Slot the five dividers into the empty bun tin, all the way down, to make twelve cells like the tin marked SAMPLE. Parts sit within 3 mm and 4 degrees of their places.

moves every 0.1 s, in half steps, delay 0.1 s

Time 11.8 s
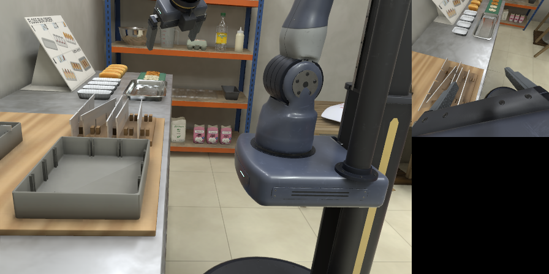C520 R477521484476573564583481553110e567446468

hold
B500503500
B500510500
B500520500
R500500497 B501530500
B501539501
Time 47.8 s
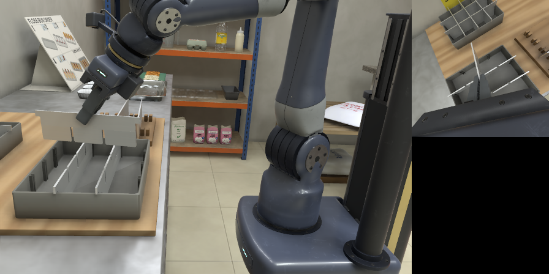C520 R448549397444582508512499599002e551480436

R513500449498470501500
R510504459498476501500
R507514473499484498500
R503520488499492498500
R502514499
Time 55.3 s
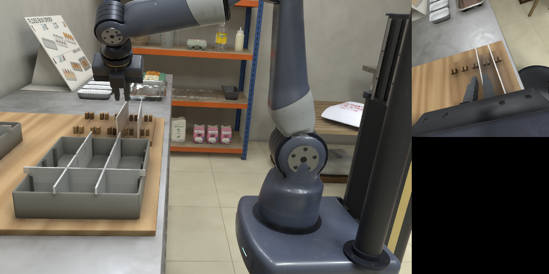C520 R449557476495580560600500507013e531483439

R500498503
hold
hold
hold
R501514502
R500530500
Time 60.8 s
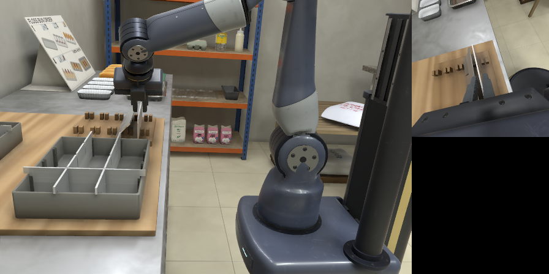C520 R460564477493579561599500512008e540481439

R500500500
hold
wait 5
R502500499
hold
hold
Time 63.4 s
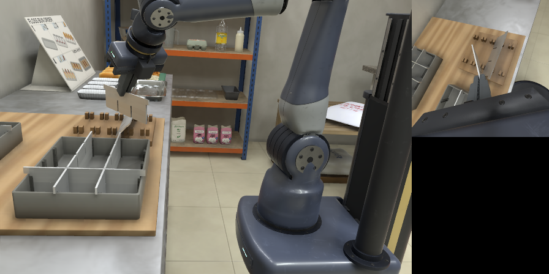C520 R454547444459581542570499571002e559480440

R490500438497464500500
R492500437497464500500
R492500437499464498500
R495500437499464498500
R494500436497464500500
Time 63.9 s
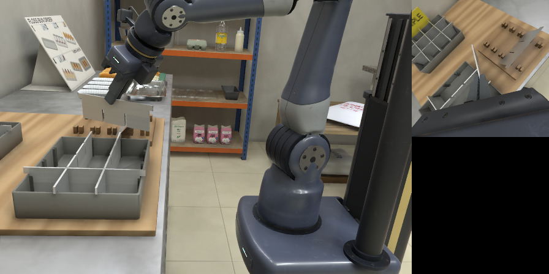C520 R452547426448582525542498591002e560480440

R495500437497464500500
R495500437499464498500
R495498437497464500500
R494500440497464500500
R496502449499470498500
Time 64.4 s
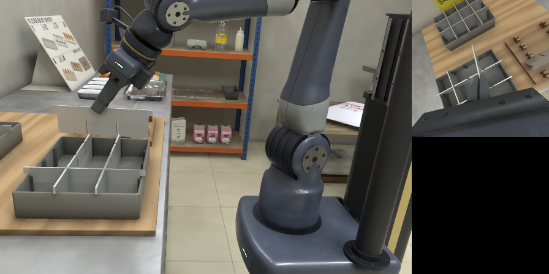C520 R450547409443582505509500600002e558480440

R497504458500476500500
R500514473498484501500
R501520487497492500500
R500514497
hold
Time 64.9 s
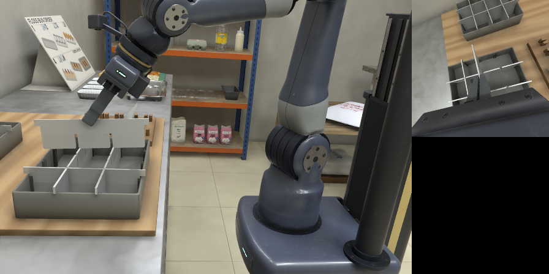C520 R449551400444583495492500600002e556480439

hold
hold
hold
R500504503501500502500
R498510504
R498520504
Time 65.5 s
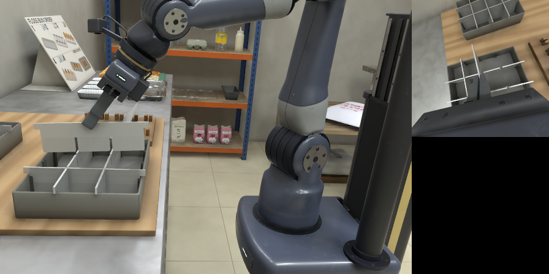C520 R449552401443582496492500600002e556480439

R500528503
R498522501
R496512501
R498508501
R501510502500500503500
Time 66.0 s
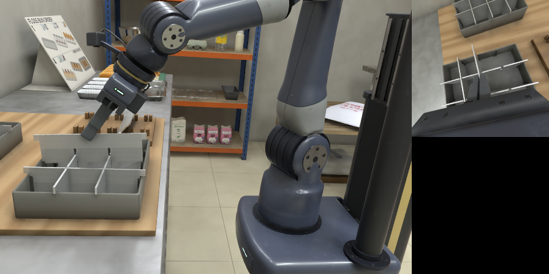C520 R449557401443582496492500600002e554480438

R503512500500500507500
R503512500500500507500
R503508500
R501502502498500501500
hold
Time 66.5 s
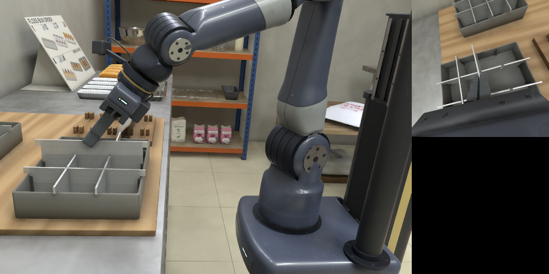C520 R449560401440580495492500600002e554480438

hold
R503512500501500502500
R503524500500500503500
R501528502
R501524502
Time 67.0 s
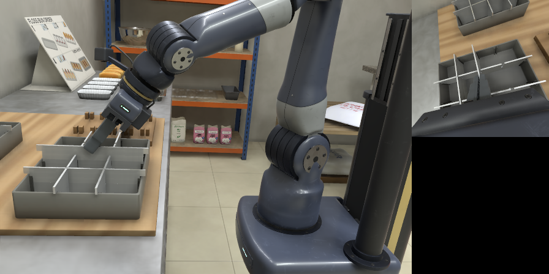C520 R449564401439579495492500600002e553480438

R501520502
R500514500
hold
hold
R501506502500500500511
hold
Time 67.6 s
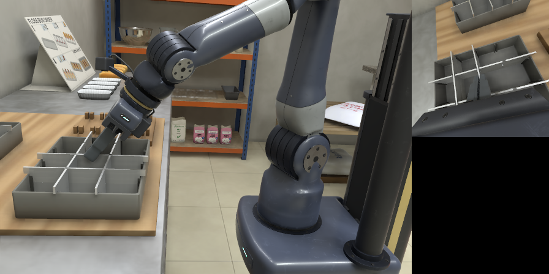C520 R449567401439579495492500600002e552480437

hold
hold
hold
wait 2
R500478500
R501458504500502500500
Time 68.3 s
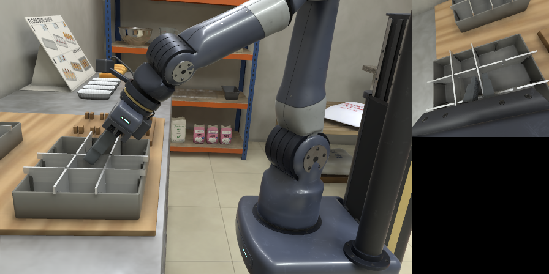C520 R449566401439579495492500600013e552480437

R501452522500510500500
R499456540500522500513
R499474554500530500500
R499492560500534500500
R501500560500536500500
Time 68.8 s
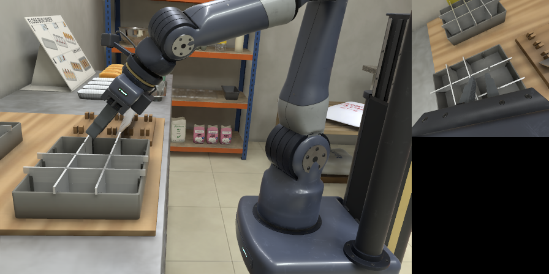C520 R449557412439579508513500599026e557480440

R503500562500536500500
R502500565502536499500
R503502562502536499500
R503502562500536500500
R503500562500536500500
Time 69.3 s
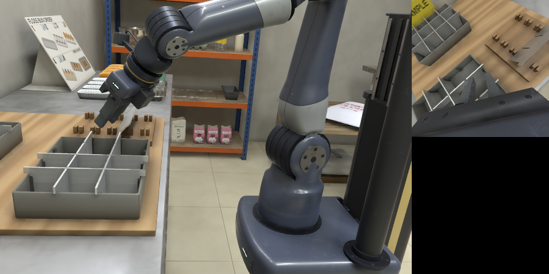C520 R450557429446579528546500589026e556480439

R503500562500536500500
R503500559503534500500
R503500559502534499500
R504500561500536500500
R504502561500536500500
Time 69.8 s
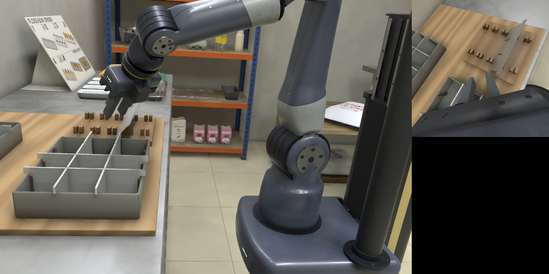C520 R451558445458579544573500569026e552480438

R506502560500534500500
R506500560500534500500
R506500560502536499500
R505500558502536499500
R505500558501536502500
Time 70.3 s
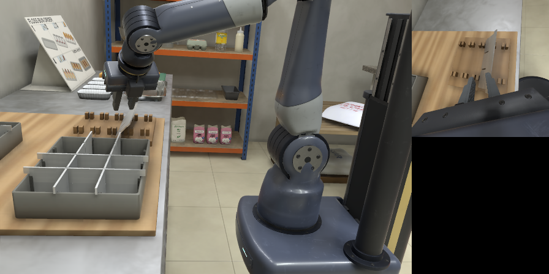C520 R453558462475579555591500541026e546480438

R506500557501534502500
R505500555502534499500
R504500547502528499500
R505500538500524500500
R505500528500518500500
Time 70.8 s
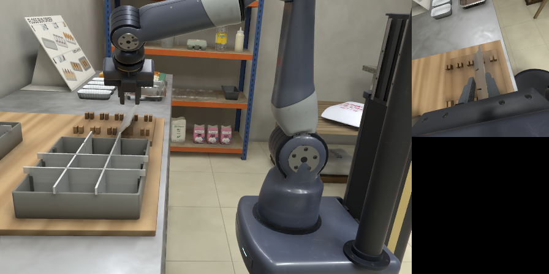C520 R454558475492579560599500513026e538481439

R503500518500510500500
hold
R500498503500502500500
hold
hold
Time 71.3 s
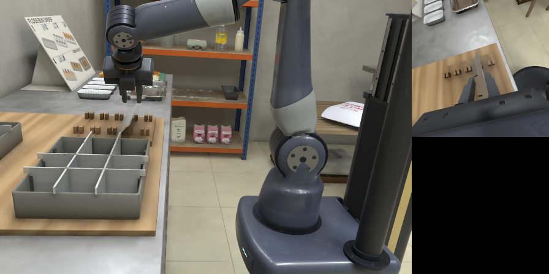C520 R454558478495579561600500508026e536482439

hold
R500514500
R497528500
R497532500
R500528500
R503524500
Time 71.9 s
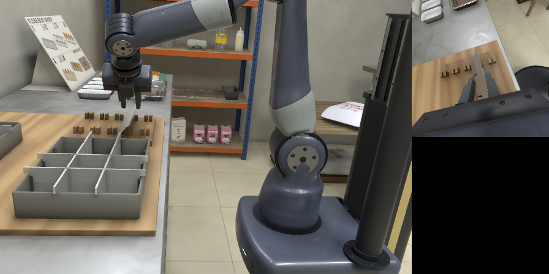C520 R454564478495579561600500508026e533482439

R500518500
R493510500
R484500499
R484494499
R487494499
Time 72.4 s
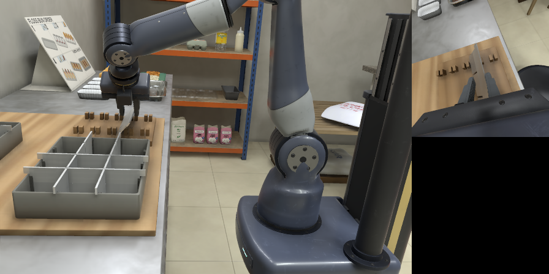C520 R452567477495579561600500508026e530483439

R490496500
R492496499500500500487
hold
R501498502
R498498501
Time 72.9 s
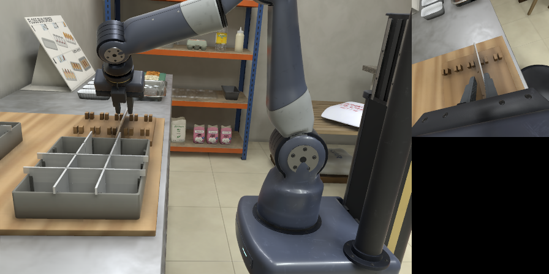C520 R449566477496579561600500508013e529484439

R493498500
R487498499
R488498501
R493500500
R497500500
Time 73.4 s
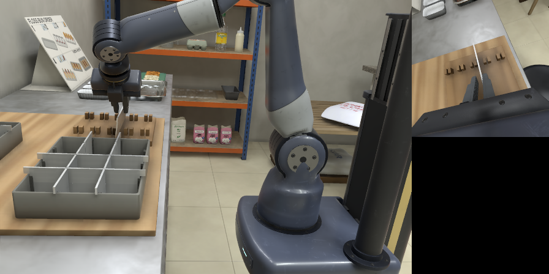C520 R447565477495579561600500508013e527484439

hold
hold
R501500502500500500487
hold
hold
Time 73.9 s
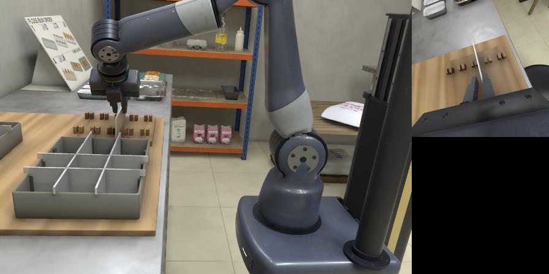C520 R447566477495579561600500508004e527484439

hold
hold
hold
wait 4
R500476500
R499450498
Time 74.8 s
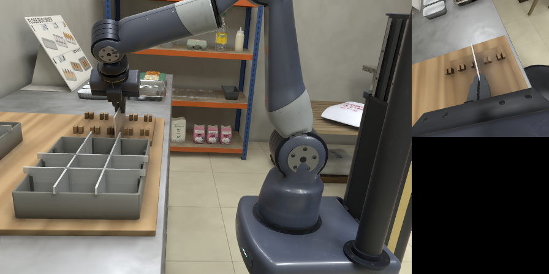C520 R447564477496579561600499508002e527484439

R501428494500496503500
R499418488501490502500
R500440473500478500500
R501474460499468498500
R501492453499464498500
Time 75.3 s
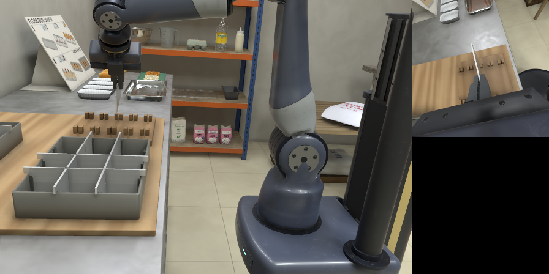C520 R447548471486579559597500523002e537482438

R501498453499462498500
R501502453499462498500
R500500451499462498500
R500500451497464500500
R501500450497462500500
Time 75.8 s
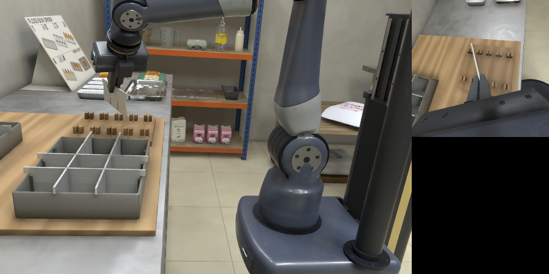C520 R446548458468580550583499556002e547480438

R502500452499462498500
R501500450499462498500
R500500451497464500500
R501500450497464500500
R502500452499464498500
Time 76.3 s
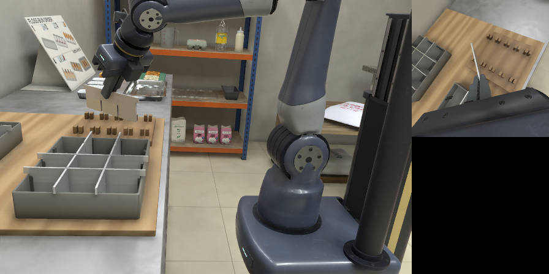C520 R446549444453581535559499581002e554480438

R504500450499462498500
R504500450497462500500
R503500449497462500500
R503500449499464498500
R504502450499464498500
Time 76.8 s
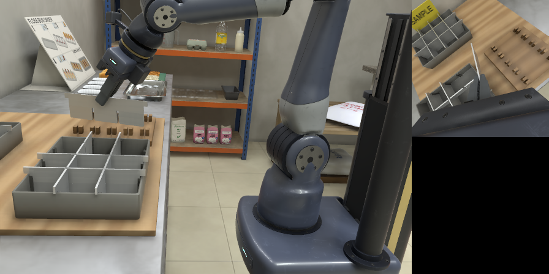C520 R447549429445582516526499596002e559480440

R504500450497464500500
R504500450498464501500
R504502458500468500500
R504504465499474498500
R502512479499484498500
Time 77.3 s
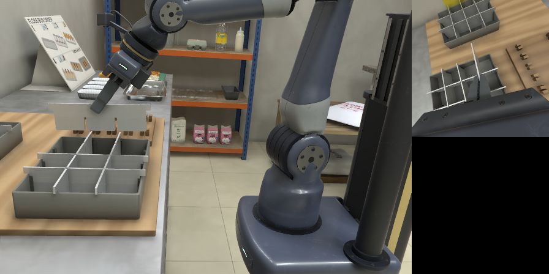C520 R448550417443582498495499600002e560480440

R501520492499492498500
R500516497
hold
hold
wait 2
R501504502500500503500
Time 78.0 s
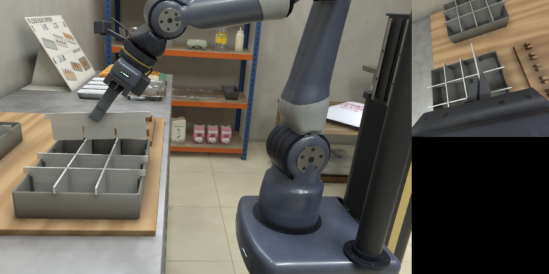C520 R448553416444583496492500600002e559480440

R501510504
R500520503
R498528501
R498522501
R496512501
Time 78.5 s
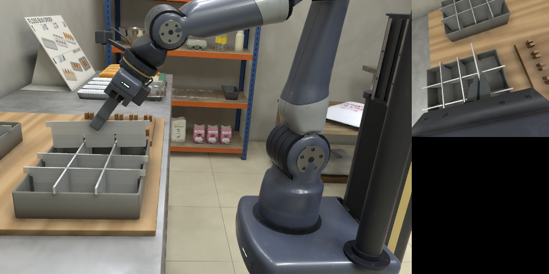C520 R448558416443582496492500600002e557480439

R498508501
R501508502500500503500
R503512500499500506500
R504514499499500508500
R503508500
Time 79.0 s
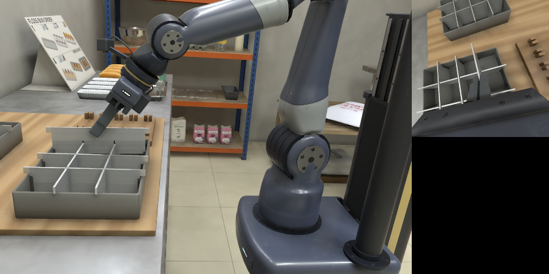C520 R448561416440580495492500600002e557480439

hold
hold
R501512502
R503524500500500503500
R503528500
R501526502
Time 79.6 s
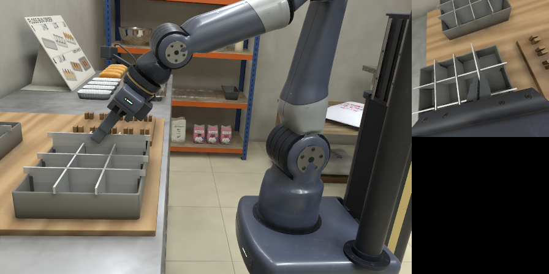C520 R448565416439579495492500600002e556480439

R501520502
R500512500
R501506502
hold
hold
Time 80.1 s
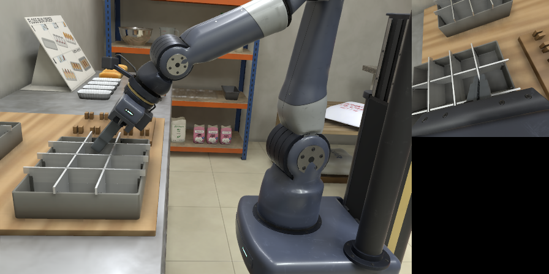C520 R448568416439579495492500600002e555480439

R501506502500500500511
hold
hold
hold
hold
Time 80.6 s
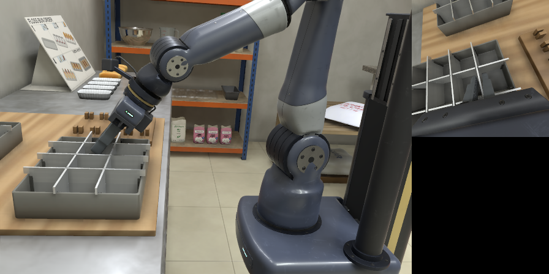C520 R448569416439579495492500600013e554480438

R500498500
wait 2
R500482500
R503462500500500500540
R515444504500500500540
R530432504500500500540
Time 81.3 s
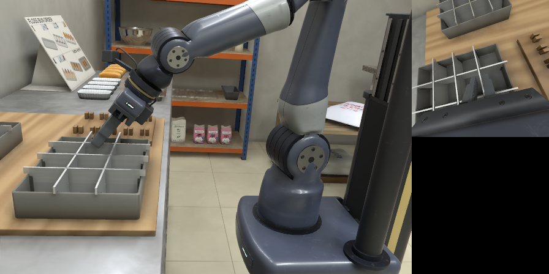C520 R449562416439579495492500600024e559480440

R550432504500500500535
R563438506
R566442507
R562446507
R551456506
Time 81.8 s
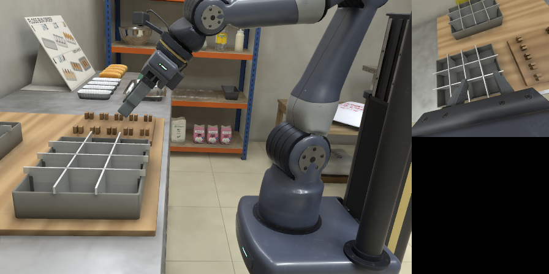C520 R465544417438579495492500600059e580484448

R537468503
R518482502
hold
hold
hold
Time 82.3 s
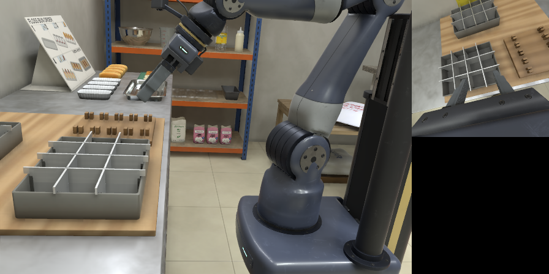C520 R470540417439579495492500600059e585486450

hold
R501500502
hold
hold
hold
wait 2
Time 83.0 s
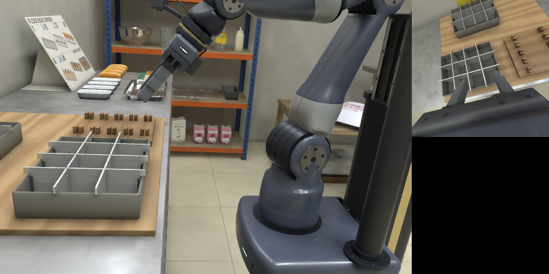C520 R471540418439579495492500600059e585486450

hold
hold
hold
hold
hold
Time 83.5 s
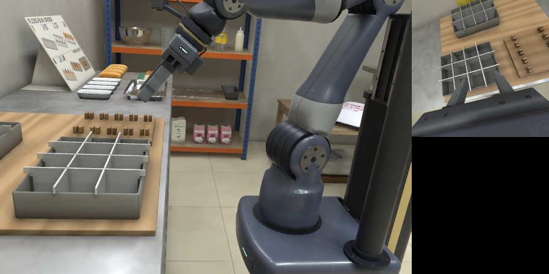C520 R471540418439579495492500600059e585486450

done
